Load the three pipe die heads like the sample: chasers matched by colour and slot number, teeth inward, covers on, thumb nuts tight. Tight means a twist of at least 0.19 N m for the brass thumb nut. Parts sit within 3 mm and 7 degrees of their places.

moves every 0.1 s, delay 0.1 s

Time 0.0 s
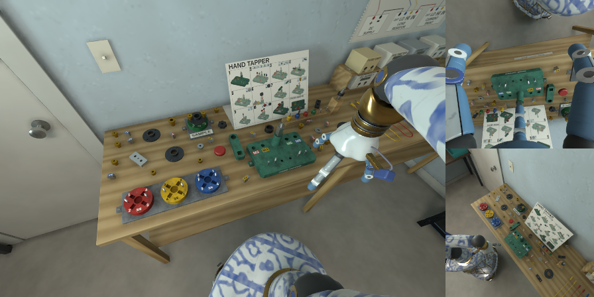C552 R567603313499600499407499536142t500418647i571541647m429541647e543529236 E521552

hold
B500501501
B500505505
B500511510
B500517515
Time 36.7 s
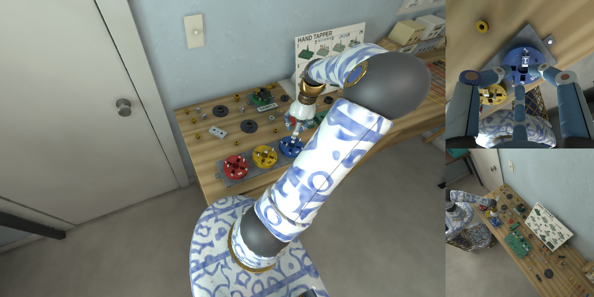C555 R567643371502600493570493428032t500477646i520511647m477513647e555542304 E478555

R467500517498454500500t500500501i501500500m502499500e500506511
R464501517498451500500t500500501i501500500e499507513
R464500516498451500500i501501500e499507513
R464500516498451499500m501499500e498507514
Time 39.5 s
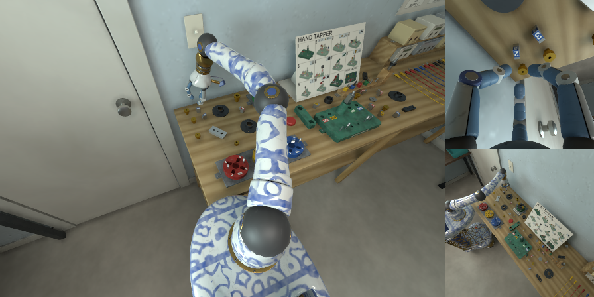C555 R466644418475597501447487416029t500477646i519511646m480511646e532590352 E478555

R498516501501497500500
hold
R500500500
hold
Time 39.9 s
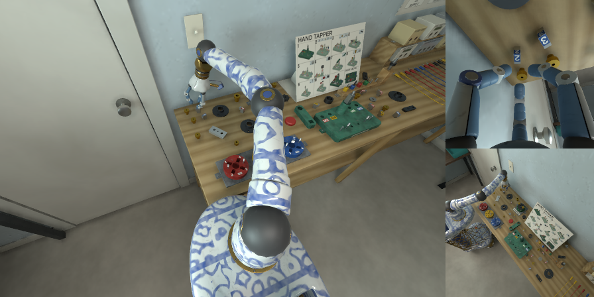C555 R465650418474597500451487414029t500477646i519511646m480511646e530593353 E478555

R500501500500500499500
R498506501500499491500
R496511503500498482500
R495514503500499481500
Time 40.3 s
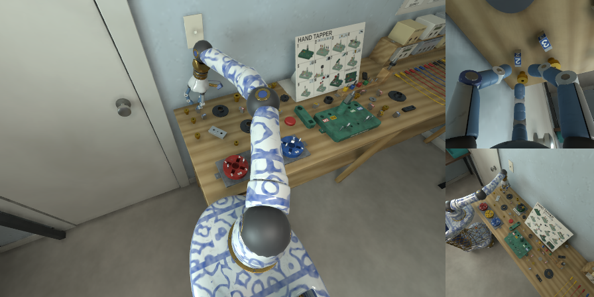C555 R465652419483598500451491413029t500477646i519511646m480511646e527593353 E478555

R497514502500499486500
R500514501500499492500
R500514500
R499512500
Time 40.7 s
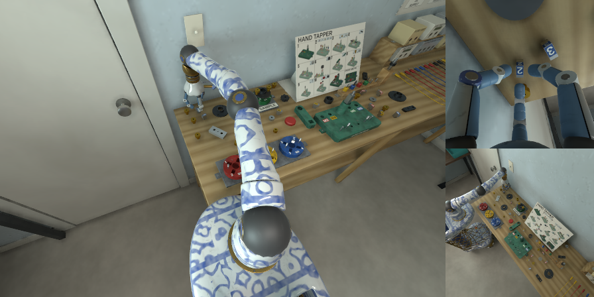C555 R464657420499600499452499412029t500477646i519511646m480511646e512595353 E478555

R500509500
hold
R500501500
hold
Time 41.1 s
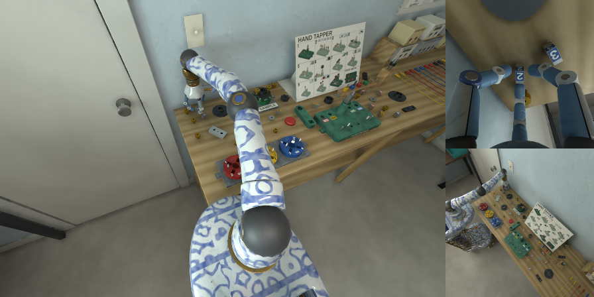C555 R464661420500600500452500412029t500477646i519511646m480511646e512597354 E478555

hold
Rt500509500i492495500
Rt500511500
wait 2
Rt500504500i497498500
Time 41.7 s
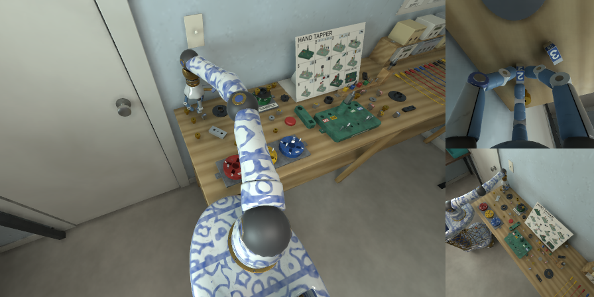C555 R464661420500600500452500412019t500486646i514508647m480511646e512597354 E478555

Rt500505500i496496499
Rt500506499i494495498
Rt500507498i494494497
Rt500507496i493493495
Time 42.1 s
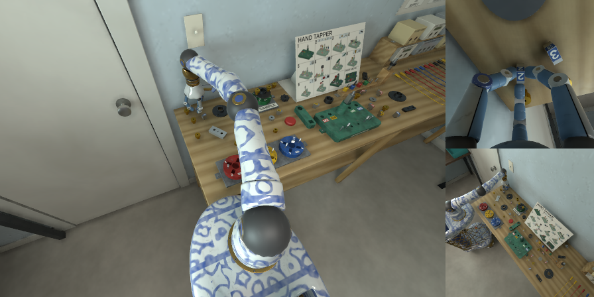C555 R464661420500600500452500412017t500488648i513508648m480511646e512597354 E478555

Rt500506495i493491494
hold
hold
R500485500
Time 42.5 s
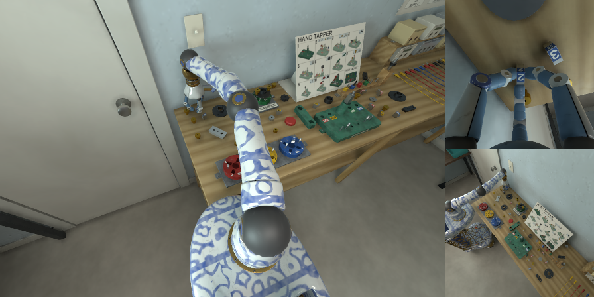C555 R464661419500600500452500412017t500488646i512508647m480511646e512597354 E478555

R501470499500501500500e498489498
R505457497500505500500e502482496
R511454494500511500500e510477495
R523462487500524500500
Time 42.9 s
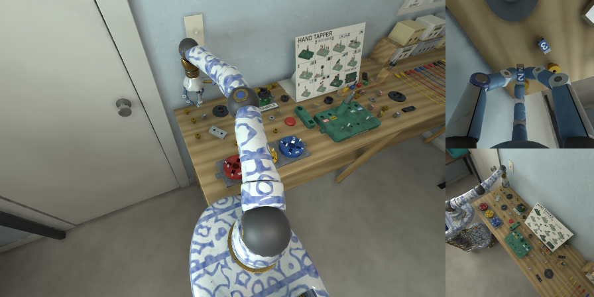C555 R466648419500600500448500415017t500488646i512508646m480511646e512593353 E478555

R535476481500536501500
R544489476500544501500
R547496473499548501500e558477482
R548499472499550501500e554479478
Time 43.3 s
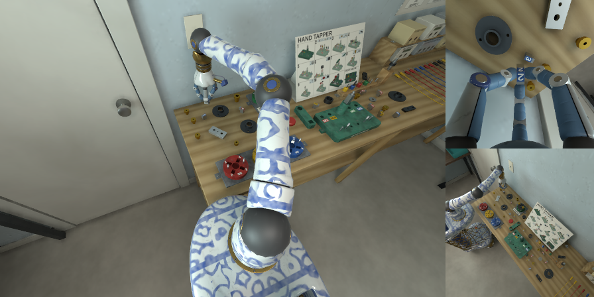C555 R478639412500600502416501446017t500488646i512508646m480511646e531580349 E478555

R549500473499550501500e548478474
R548500473499550501500e542476471
R548500473499550501500
R548500473499550501500
